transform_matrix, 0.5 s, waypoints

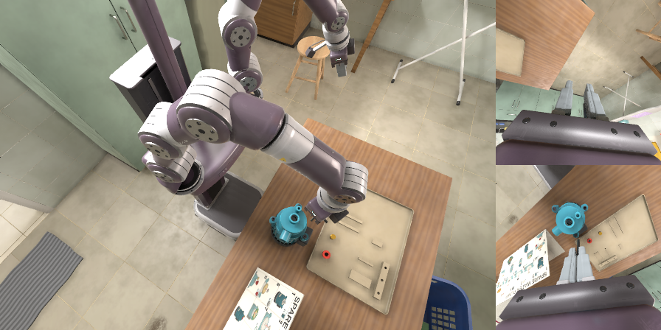R 464 -96 393, 1 0 -100, 41 91 1, 5. L 328 429 420, 32 30 -90, -38 91 16, 24. Base. Camera 395 -318 1004, -25 37 -89, 86 51 -3
right matrix: -0.910 0.415 0.008 0.464 0.415 0.910 0.004 -0.096 -0.006 0.007 -1.000 0.393; gripper: 0.005
left matrix: -0.865 -0.384 0.323 0.328 -0.294 0.909 0.296 0.429 -0.407 0.161 -0.899 0.420; gripper: 0.024
base: 0.000 0.000 0.000

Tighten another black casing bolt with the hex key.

right matrix: -0.931 -0.365 0.003 0.445 -0.365 0.931 0.007 -0.073 -0.005 0.005 -1.000 0.402; gripper: 0.000
left matrix: -0.865 -0.384 0.323 0.328 -0.294 0.909 0.296 0.429 -0.408 0.161 -0.899 0.420
base: 0.000 0.000 0.001
